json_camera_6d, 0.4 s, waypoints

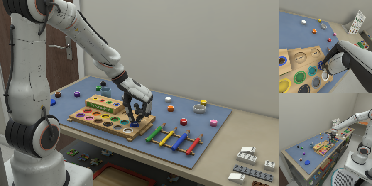R -15 105 1283, -9 92 39, 99 3 16, 0, tips 22 52 177, 23 78 178, 9 62 105, -14 57 93, -30 56 85. Base. Camera 677, 1 -91 -41
{"arm": {"position": [-0.015, 0.105, 1.283], "rotation": [-0.131, -0.401, 0.907, 0.987, 0.032, 0.156], "gripper": 0.000, "thumb": [0.022, 0.052, 0.177], "index": [0.023, 0.078, 0.178], "middle": [0.009, 0.062, 0.105], "ring": [-0.014, 0.057, 0.093], "little": [-0.030, 0.056, 0.085]}, "base": [0.000, 0.000, 0.000]}

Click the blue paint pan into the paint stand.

{"arm": {"position": [-0.016, 0.120, 1.287], "rotation": [-0.131, -0.398, 0.908, 0.987, 0.036, 0.158], "gripper": 0.000, "thumb": [0.023, 0.065, 0.173], "index": [0.025, 0.064, 0.173], "middle": [0.009, 0.062, 0.099], "ring": [-0.014, 0.057, 0.089], "little": [-0.029, 0.057, 0.080]}, "base": [0.000, 0.000, 0.000]}
